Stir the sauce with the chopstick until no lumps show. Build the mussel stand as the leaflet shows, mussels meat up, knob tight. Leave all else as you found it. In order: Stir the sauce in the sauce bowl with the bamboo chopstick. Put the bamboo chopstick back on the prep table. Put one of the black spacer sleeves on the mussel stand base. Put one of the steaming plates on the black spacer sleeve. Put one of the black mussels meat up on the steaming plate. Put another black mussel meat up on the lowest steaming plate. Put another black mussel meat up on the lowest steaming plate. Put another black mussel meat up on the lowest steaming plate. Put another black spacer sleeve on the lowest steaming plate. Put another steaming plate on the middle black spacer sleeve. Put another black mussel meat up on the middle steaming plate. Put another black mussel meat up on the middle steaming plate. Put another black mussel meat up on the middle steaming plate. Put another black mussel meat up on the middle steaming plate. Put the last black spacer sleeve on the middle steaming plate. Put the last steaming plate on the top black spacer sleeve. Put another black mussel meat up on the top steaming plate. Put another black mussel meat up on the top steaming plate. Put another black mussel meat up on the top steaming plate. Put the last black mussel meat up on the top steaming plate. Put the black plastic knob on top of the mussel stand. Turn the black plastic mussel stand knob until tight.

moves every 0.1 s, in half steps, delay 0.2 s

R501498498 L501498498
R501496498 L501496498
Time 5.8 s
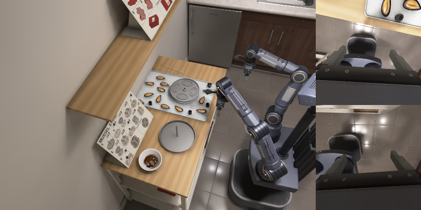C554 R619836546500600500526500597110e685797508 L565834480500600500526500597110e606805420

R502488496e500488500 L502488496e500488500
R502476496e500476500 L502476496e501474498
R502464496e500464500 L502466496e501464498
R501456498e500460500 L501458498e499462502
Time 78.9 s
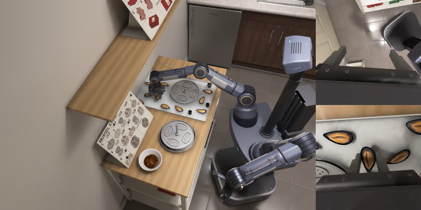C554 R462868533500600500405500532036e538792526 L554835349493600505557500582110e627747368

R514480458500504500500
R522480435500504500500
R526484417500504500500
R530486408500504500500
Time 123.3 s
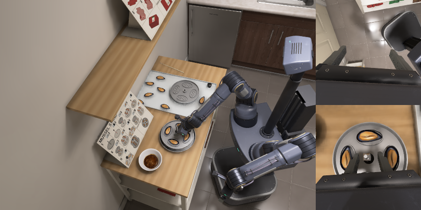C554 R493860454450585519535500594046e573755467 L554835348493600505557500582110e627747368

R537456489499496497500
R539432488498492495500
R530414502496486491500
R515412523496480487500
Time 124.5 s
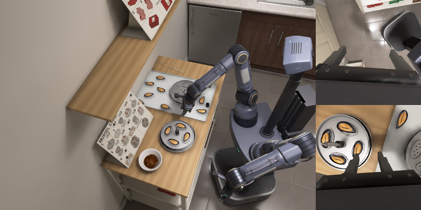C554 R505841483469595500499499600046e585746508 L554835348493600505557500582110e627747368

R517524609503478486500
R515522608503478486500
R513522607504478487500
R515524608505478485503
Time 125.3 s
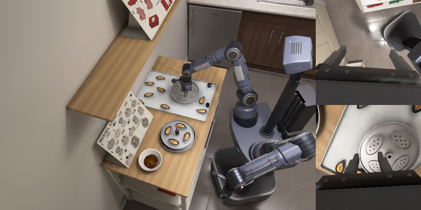C554 R511853532493600497463500593046e580751521 L554835349493600505557500582110e627747368

R509524558504488493500
R506520532502494496500
R504510513
hold
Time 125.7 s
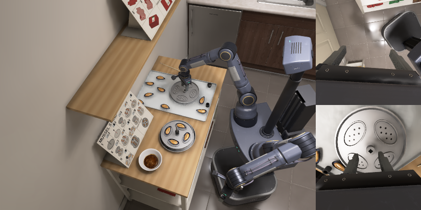C554 R513858546500600499454501589049e574755524 L554835349493600505557500582110e627747368

hold
hold
hold
R501498498
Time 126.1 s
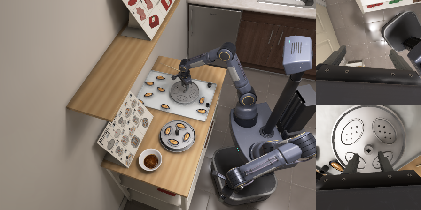C554 R513859546500600500454500589049e574755524 L554835349493600505557500582110e627747368

hold
hold
hold
R503510499
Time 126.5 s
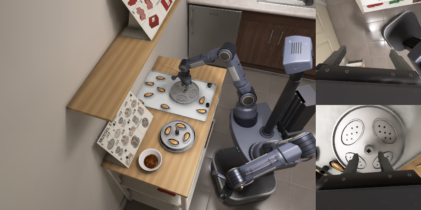C554 R513859546500600500454500589049e574755524 L554835349493600505557500582110e627747368

R500522500
R500534500
R500540500
R500536500
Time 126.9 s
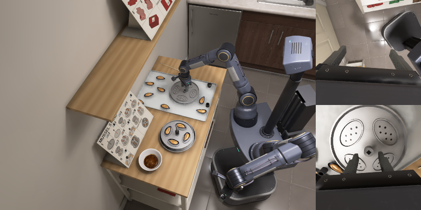C554 R513862546500600500454500589049e572756524 L554835349493600505557500582110e627747368

R500526500
R502512501
hold
hold
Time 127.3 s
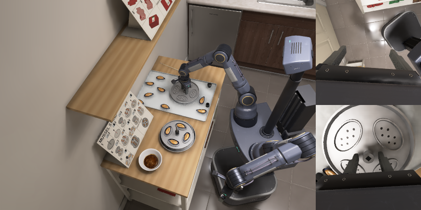C554 R513869546500600500454501589049e568759525 L553835349493600505557500582110e627747368

R503498499500500500460
R503498499500500500460
R500498500500500500460
R500498500502500501460
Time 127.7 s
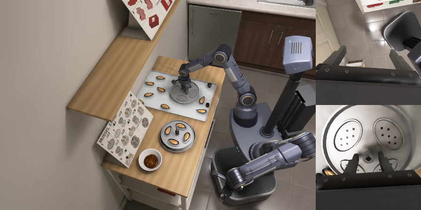C554 R513869546500600500454501589049e568759525 L554835349493600505557500582110e627747368

R503498499502500501471
hold
R503496499
R502486501
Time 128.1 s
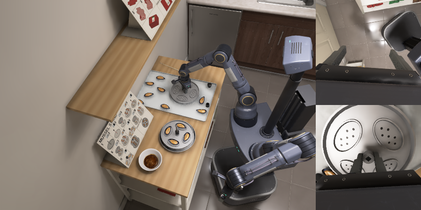C554 R513869546500600500454500589028e568759525 L554835349493600505557500582110e627747368

R502474501
R500468500
R501468498
R501476498
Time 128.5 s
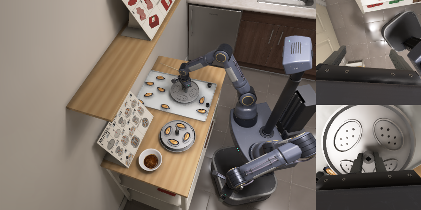C554 R513866546500600500454500589028e570757524 L554835349493600505557500582110e627747368

hold
hold
R502498501
hold
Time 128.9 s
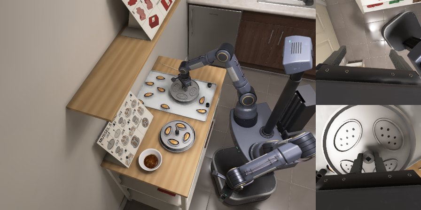C554 R513863546500600500454500589028e571756524 L554835349493600505557500582110e627747368

hold
R500486491
R499474479
R495462457499502502500
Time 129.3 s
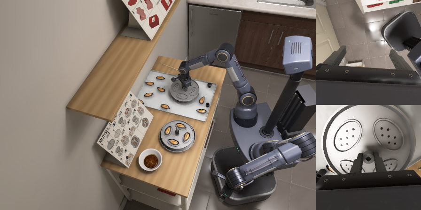C554 R513862546500600500454500589028e571756524 L553835349493600505557500582110e627747368

R490456435
R486452417500502500500
R484450407
R482450402498502499500
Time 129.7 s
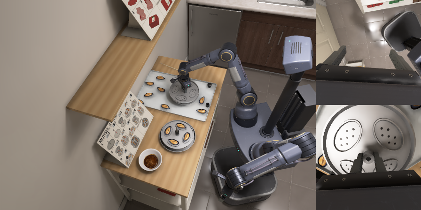C554 R510854533500600500455500589028e575753520 L554835349493600505557500582110e627747368

R481452403
R481454403500502500500
R483456404500502500500
R483454404499502502500
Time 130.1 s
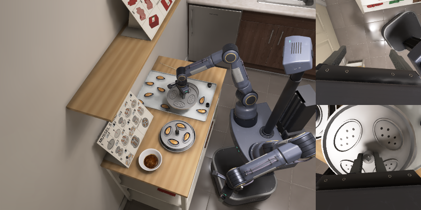C554 R506845514500600500456500590028e576751516 L554835349493600505557500582110e627747368

R483454404499502502500
R483454404500502500500
R483454404498502499500
R482454402
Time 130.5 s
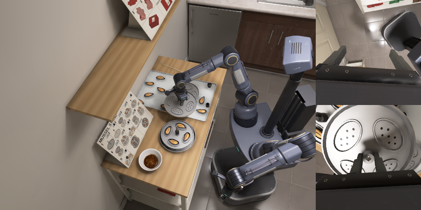C554 R502836493500600500458500591028e575750510 L554835349493600505557500582110e627747368

R482456402500502500500
R484464402500504500500
R484476402499504502500
R484504416
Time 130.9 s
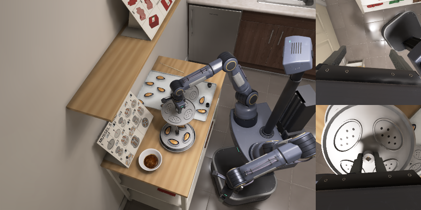C554 R497826468501600500460500592028e568752498 L554835348493600505557500582110e627747368

R488528431500502500500
R494536463
R499528488
R504514502
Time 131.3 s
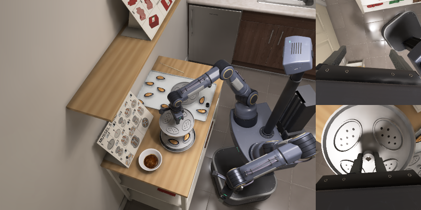C554 R494829454501600500462500592028e563756490 L553835348493600505557500582110e627747368

R503502504
hold
hold
hold
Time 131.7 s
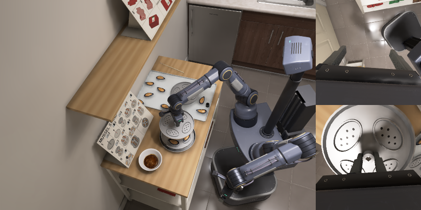C554 R494833453500600500462500592028e562756489 L554835348493600505557500582110e627747368

hold
R502496505
hold
hold
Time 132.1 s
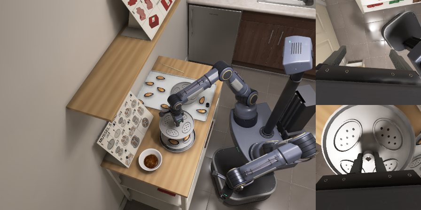C554 R494833453500600500462500592028e562756489 L554835348493600505557500582110e627747368

hold
R502506501
R502514501e499502493
R504518502498500499500e497502492
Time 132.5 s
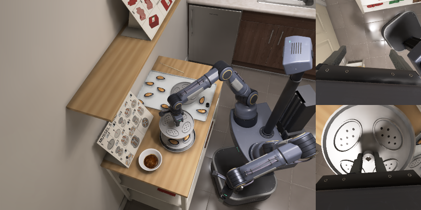C554 R494833454500600500462500592028e562756489 L554835348493600505557500582110e627747368

R503516499
R502516501
R501518503
R503520504
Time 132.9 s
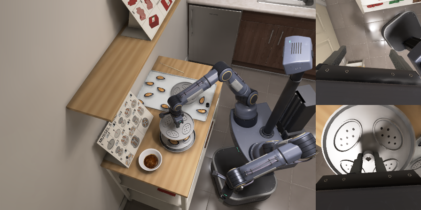C554 R494838453501600499462501592028e561757488 L554835348493600505557500582110e627747368

R504524502
R504538502
R501548503
R501546503
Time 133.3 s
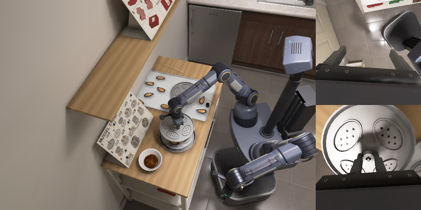C554 R494845453500600499462501592028e560758487 L554835348493600505557500582110e627747368

R504538502
R504528502
R504520502500502500520
R501510503
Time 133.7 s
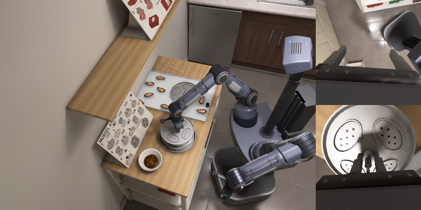C554 R494854454501600499462501592028e557760486 L554835348493600505557500582110e627747368

R501500503500500500500
hold
hold
hold
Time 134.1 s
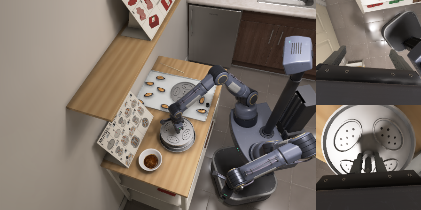C554 R494855454500600499462501593043e557761486 L554835348493600505557500582110e627747368

hold
hold
R504500502
R502498501
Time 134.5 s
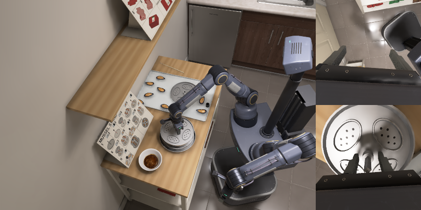C554 R494855454501600499462501593048e557761486 L554835348493600505557500582110e627747368

R493492496
R483482494
R470464489500502500500
R462448490500508500500
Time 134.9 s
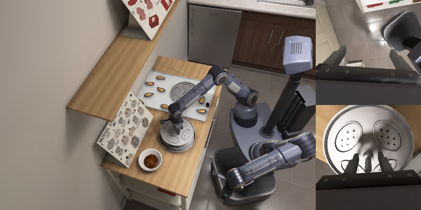C554 R492853453501600499462501593048e556762485 L554835348493600505557500582110e627747368

R469450522500516500500
R480464562500524500500
R482484589499528502500
R481502600499528502500
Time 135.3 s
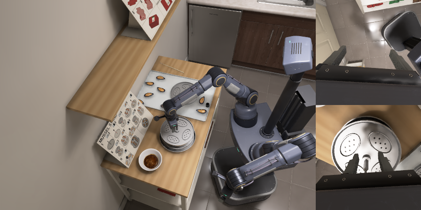C554 R485844458501600500473500596048e555762487 L554835348493600505557500582110e627747368

R480512606500528500500
R479514604500528500500
R480514602502526501500
R481514605502526501500
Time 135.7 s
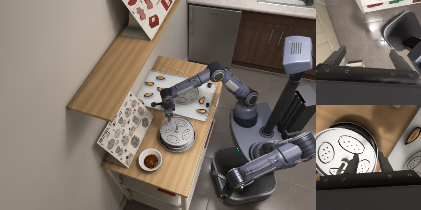C554 R482845477500600499491501600048e555762493 L554835348493600505557500582110e627747368

R481512600500526500500
R481516600500526500500
R480528597500528500500
R484542586500530500500
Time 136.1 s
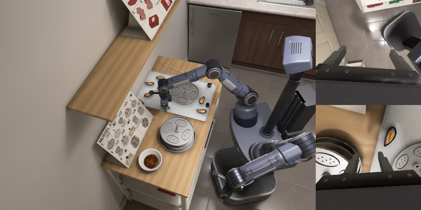C554 R476849502500600500514500599048e551766503 L554835348493600505557500582110e627747368

R488558568502530501500
R494564544502526501500
R498552521500518500500
R501534507500510500500
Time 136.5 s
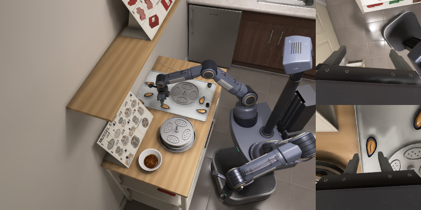C554 R473859516500600500533500594048e547771507 L554835349493600505557500582110e627747368

R502516501
hold
hold
hold
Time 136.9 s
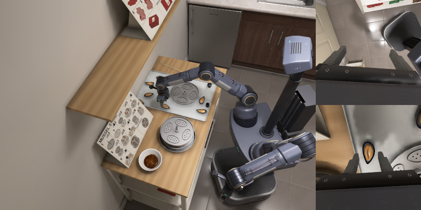C554 R473866517500600500539500592048e544774507 L554835349493600505557500582110e627747368

hold
hold
R501496498
hold
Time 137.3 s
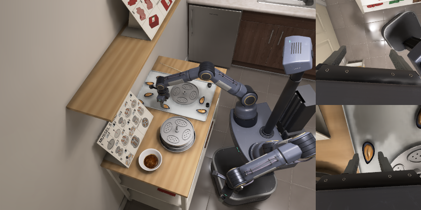C554 R473866517500600500539500592048e544774507 L554835349493600505557500582110e627747368

R501498498
hold
hold
R504508502
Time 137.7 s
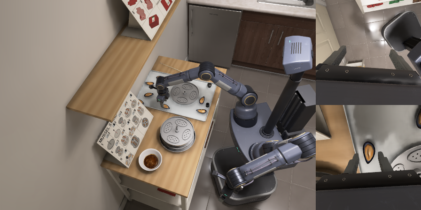C554 R473866517500600500539500592048e544774507 L554835349493600505557500582110e627747368

R503518504
R503530504
R504536502499498502500
R504534502
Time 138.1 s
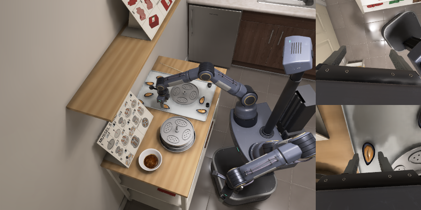C554 R473869518500600500539500592048e543776507 L554835349493600505557500582110e627747368

R502524501
hold
R503502499
R503498499500500500485
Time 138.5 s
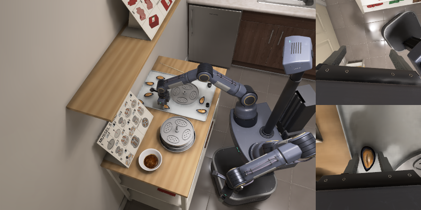C554 R473875518500600500538500592048e541778508 L553835349493600505557500582110e627747368

hold
R502498501
hold
hold
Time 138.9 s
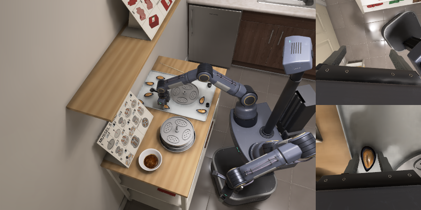C554 R473875518500600500538500592036e541778508 L554835349493600505557500582110e627747368

hold
R502498501500500500497
R502492501
R502484501
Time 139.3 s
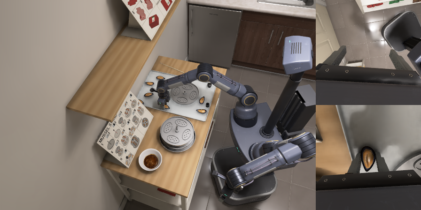C554 R473875518500600500538500592035e541778508 L554835349493600505557500582110e627747368

R503474499
R503466499
R500470500
R502478501
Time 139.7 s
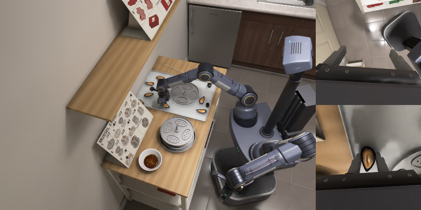C554 R473870518500600500538500592035e543776508 L554835349493600505557500582110e627747368

hold
hold
hold
hold
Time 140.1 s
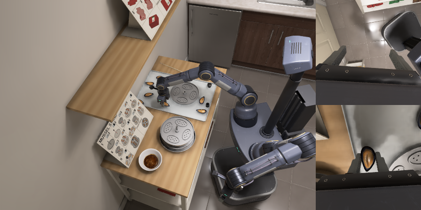C554 R473868518500600500538500592035e544775508 L554835349493600505557500582110e627747368

R502486496500500500496
R505470489
R515454470
R525446450
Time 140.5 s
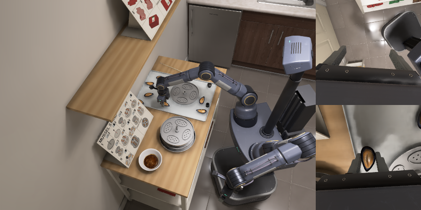C554 R473866517500600500538500592035e544774508 L553835349493600505557500582110e627747368

R533442429500498500500
R539446414
R542454407500498500500
R546462404500498500500
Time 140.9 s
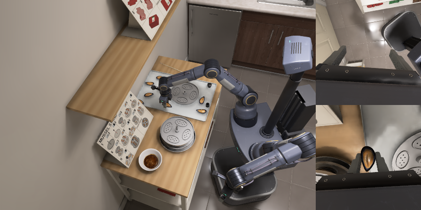C554 R480853502500600500537500593035e552764502 L554835349493600505557500582110e627747368

R549474406
R553484408
R556500416500498500500
R557514426
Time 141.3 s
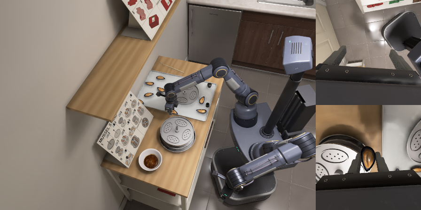C554 R489848484499600500536500593035e559758497 L554835348493600505557500582110e627747368

R545520451
R528522471498498499500
R513524488
R505522498500500500513
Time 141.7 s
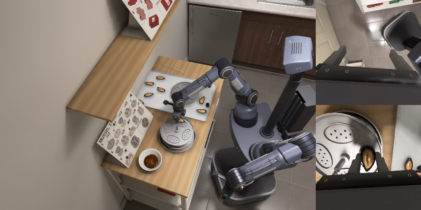C554 R499851470499600500535500594035e565755491 L554835348493600505557500582110e627747368

R502512501
hold
hold
hold
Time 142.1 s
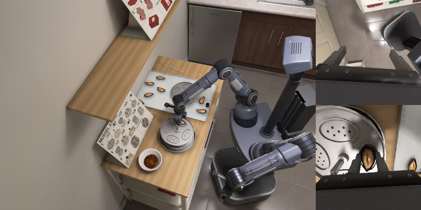C554 R500855469499600500535500594047e564755491 L554835348493600505557500582110e627747368

hold
hold
hold
hold
